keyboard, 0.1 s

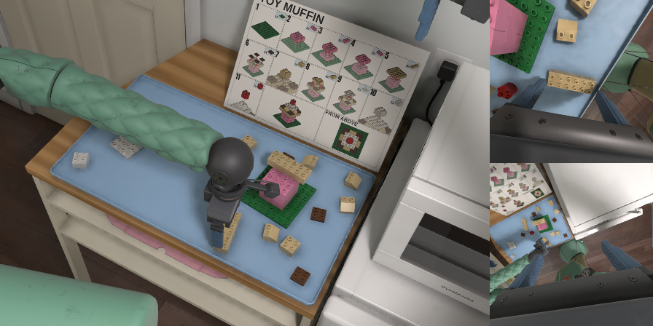R 315 498 579, 0 100 0, 79 0 -62, 110. L 13 1027 626, 0 100 0, -31 0 -95, 96. Camera 1079, 4 79 61, 100 -5 0

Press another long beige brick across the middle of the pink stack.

-
